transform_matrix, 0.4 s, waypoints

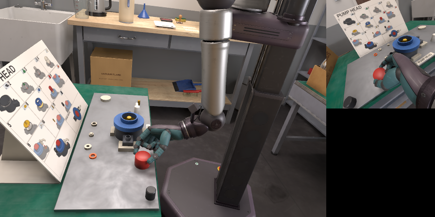R 302 450 46, 37 73 -57, 89 -45 0, 24, tips 15 19 124, 15 72 125, 6 44 72, -10 40 63, -21 39 57. Camera 199 975 512, 11 -87 -49, -97 -19 12
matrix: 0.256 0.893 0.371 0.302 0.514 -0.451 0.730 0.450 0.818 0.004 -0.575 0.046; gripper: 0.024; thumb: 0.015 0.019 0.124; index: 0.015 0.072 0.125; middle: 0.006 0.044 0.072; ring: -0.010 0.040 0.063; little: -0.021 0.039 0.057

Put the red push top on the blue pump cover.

matrix: 0.249 0.904 0.346 0.315 0.518 -0.427 0.741 0.431 0.818 -0.005 -0.575 0.090; gripper: 0.009; thumb: 0.016 0.038 0.120; index: 0.017 0.055 0.121; middle: 0.006 0.044 0.067; ring: -0.010 0.040 0.059; little: -0.021 0.040 0.054
